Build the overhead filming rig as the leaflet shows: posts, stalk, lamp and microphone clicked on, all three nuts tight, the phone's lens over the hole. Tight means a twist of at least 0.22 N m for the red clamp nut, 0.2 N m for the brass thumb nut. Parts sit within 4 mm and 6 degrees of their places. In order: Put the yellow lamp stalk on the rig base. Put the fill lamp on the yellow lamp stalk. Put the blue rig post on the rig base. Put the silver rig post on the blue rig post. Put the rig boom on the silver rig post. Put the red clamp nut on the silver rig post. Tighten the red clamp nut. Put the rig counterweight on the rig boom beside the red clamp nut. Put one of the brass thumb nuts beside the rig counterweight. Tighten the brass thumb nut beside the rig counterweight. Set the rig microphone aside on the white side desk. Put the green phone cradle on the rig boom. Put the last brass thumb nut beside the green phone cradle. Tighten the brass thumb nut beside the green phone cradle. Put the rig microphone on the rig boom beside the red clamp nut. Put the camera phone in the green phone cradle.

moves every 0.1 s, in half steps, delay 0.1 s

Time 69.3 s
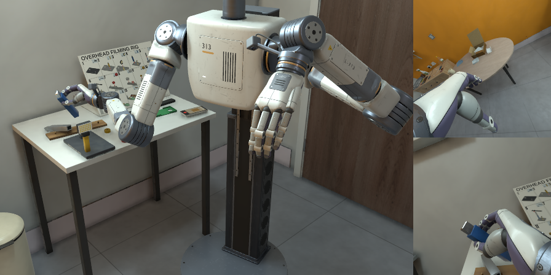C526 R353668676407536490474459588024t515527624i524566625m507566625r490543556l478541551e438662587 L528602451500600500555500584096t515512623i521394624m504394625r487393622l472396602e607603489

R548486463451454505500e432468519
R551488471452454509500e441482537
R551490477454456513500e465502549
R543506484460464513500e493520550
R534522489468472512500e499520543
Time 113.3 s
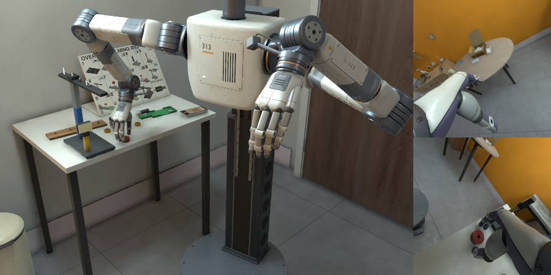C526 R414704664500600500469500405052t515513624i524580625m507580626r490540566l479539560e391588656 L528602451500600500555500584096t515512623i521394624m504394625r487393622l472396602e606603489

hold
hold
Rt500505500i500495500m500495500
hold
Ri500495500m500495500
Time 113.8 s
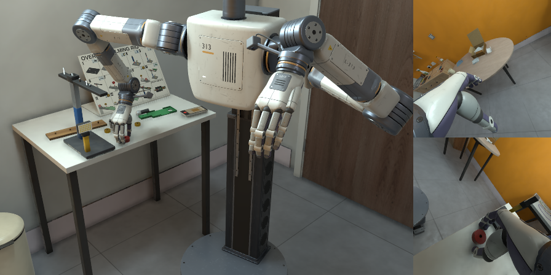C526 R414706663500600501469501405047t515515624i524578625m507578626r490540566l479539560e392589657 L528602451500600500555500584096t515512623i521394624m504394625r487393622l472396602e606603489

Rt500504500i500495500m500494500
Ri500495500m500494500
Rt500504500i500495500m500494500
Rt500504500i500495500m500494500
Rt500504500i500495500m500494500
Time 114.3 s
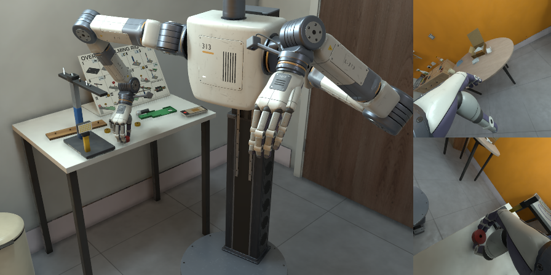C526 R414706663500600501469501405033t515521624i524570625m507569626r490540566l479539560e392589657 L528602451500600500555500584096t515512623i521394624m504394625r487393622l472396602e606603489

Rt499500500i500495500m500497500
Rt499499500i500495500m500500499
Rt500505499i500499499m500497498
Rt501515497i499496498m499493497r500501498l500500498
Rt502520496i499495498m499491497r500500497l501500497
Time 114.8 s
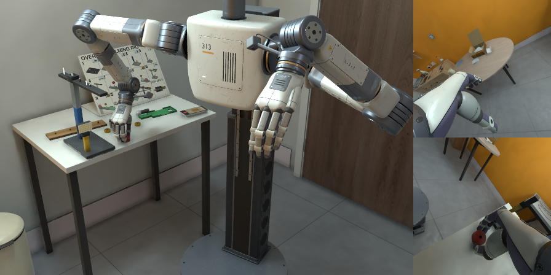C526 R414706663500600501469501405030t515521624i524566625m507566625r490540566l479539560e392589657 L528602451500600500555500584096t515512623i521394624m504394625r487393622l472396602e606603489

Rt502517496
R500496500i499493498r500500497l501501497
R500480500m500491497r500500497
R500462500r500500497l500500498
R500456500r500500497l500500498
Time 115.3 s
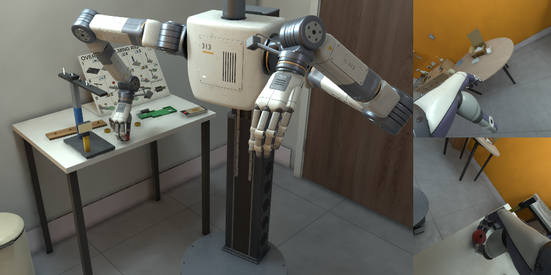C526 R414704664500600501469501405028t516523624i524566625m506566625r490540561l479540556e391588655 L528602451500600500555500584096t515512623i521394624m504394625r487393622l472396602e606603489

R500462500
R500478500t500516496r500501497l500501498
hold
Ri499493499l500501498
Rr499501499l500501498
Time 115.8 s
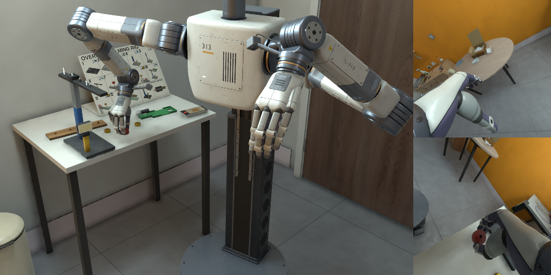C526 R413697663500600501469501405028t515523624i524566625m506566625r491541558l479541553e389585649 L528602451500600500555500584096t515512623i521394624m504394625r487393622l472396602e606603489

hold
R499490503499494503500
R496474508498482507500r500501499
R490454512498466511500
R483434517499452513500
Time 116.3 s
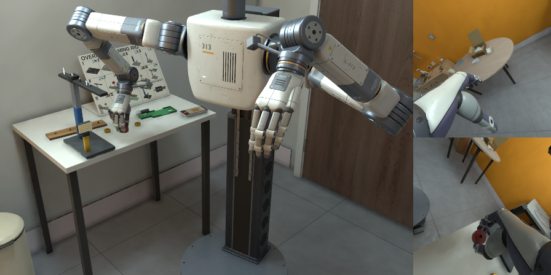C526 R413694664497600500477499403028t515523624i524566625m506566625r490542556l478542551e389584648 L528602451500600500555500584096t515512623i521394624m504394625r487393622l472396602e606603489

R477420519497442516500
R475414518497438516500t501518496i499492498m500490497r500501499
R471412515499438513500t501520495i499491497m500488496
R469412514500438511500t501522494i498490497m500487495
R468414512502436510500
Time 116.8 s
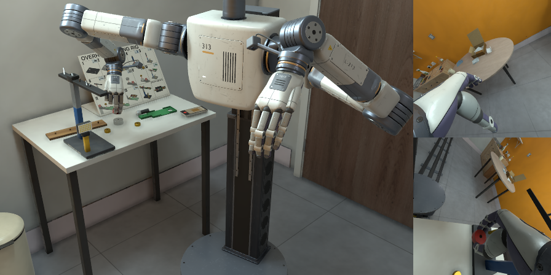C526 R407673668486599494527498404027t515523624i524566625m506566625r490543556l478542551e387579634 L528602451500600500555500584096t515512623i521394624m504394625r487393622l472396602e606603489

R469416509503436509500
R468420505505436507500m499488495
R469422503506436504500
R468424501506436504500
R468424499508438504500
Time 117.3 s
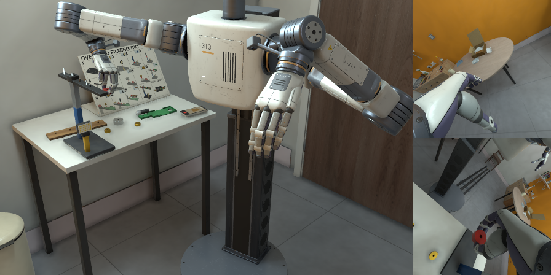C526 R399653670485598489574504433027t515523624i523566625m506565625r490543556l478542551e387574617 L528602451500600500555500584096t515512623i521394624m504394625r487393622l472396602e606603489

R466426495509438501500
R466428494510438498500e519478435
R462432490510438498500e521478441
R455434489509436497500t501519495i499492498m500490496e523480442
R448440487509438497500t501517496i500493498e522488445
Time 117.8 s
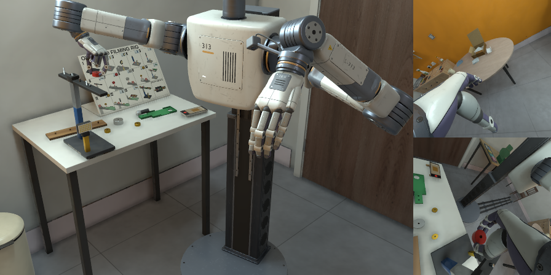C526 R390634669490599490598508481027t515523624i523566625m506565625r490543556l478542551e391569601 L528602451500600500555500584096t515512623i521394624m504394625r487393622l472396602e606603489

R441446484509438497500t501516497i500494499m500491497e522488451
R434454482509438495500t501516496i499494498
R427466482511442494500
R431488485509450497500
R443516489508462497500e504516482
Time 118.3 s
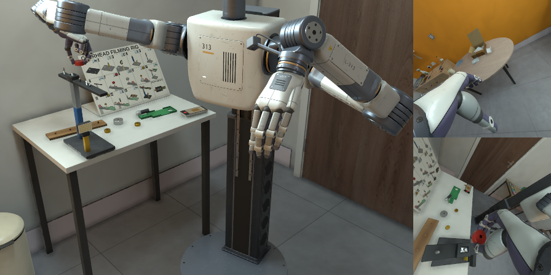C526 R374623665499600495594502534028t515523624i523566625m506566626r490543556l478542551e396567590 L528602451500600500555500584096t515512623i521394624m504394625r487393622l472396602e606603489

R466532494504476499500
R485526499
R498516501
R501508502
R500506500
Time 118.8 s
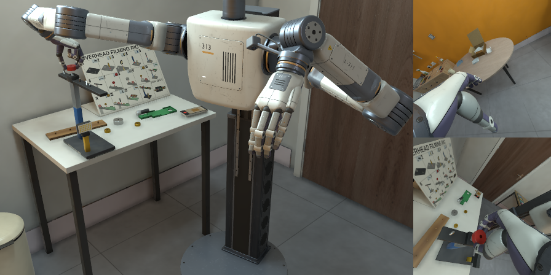C526 R368628664501600498588501548028t515523624i523566625m506566626r490543556l478542551e396570587 L528602451500600500555500584096t515512623i521394624m504394625r487393622l472396602e606603489

R500504500
R500504500
hold
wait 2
R502502499
R502508499501500497500
